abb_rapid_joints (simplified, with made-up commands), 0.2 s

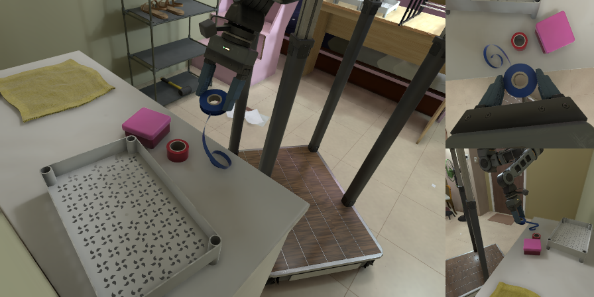R joints 51 107 113 114 -74 -70 60, 291 -544 112, 22 -31 -92, -76 -65 4, 66. Torso joints 318. Camera 828 -677 456, -72 22 -66, 21 97 10
MoveAbsJ [50.5,106.9,113.3,114.0,-73.8,-69.9,60.3], v10, fine, tool0;
g_MoveTo 65.6;
Set_torso [317.6];

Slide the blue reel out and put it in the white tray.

MoveAbsJ [47.6,107.2,108.6,112.1,-72.9,-72.5,64.1], v300, fine, tool0;
g_MoveTo 63.8;
